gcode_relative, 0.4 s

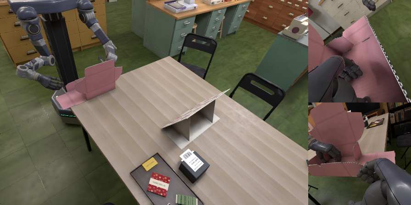R 389 -210 53, 8 85 -53, 99 -3 10, 54, tips 15 12 124, 21 81 125, 4 81 125, -13 81 121, -28 84 109. L 550 23 17, 0 0 -100, -16 99 0, 49, tips 15 -15 124, 21 -79 125, 4 -79 125, -13 -80 121, -27 -82 110. Base. Camera 1569 -466 992, -47 52 -71, 66 74 11

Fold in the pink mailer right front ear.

T1 G91 G1 X1.3 Y21.5 Z-6.6 A0.0 B0.0 C0.0 S54.4
T2 G91 G1 X-0.1 Y0.4 Z0.0 A0.0 B0.0 C0.0 S51.0
T2 M100 (thumb) 0.1 1.2 0.4
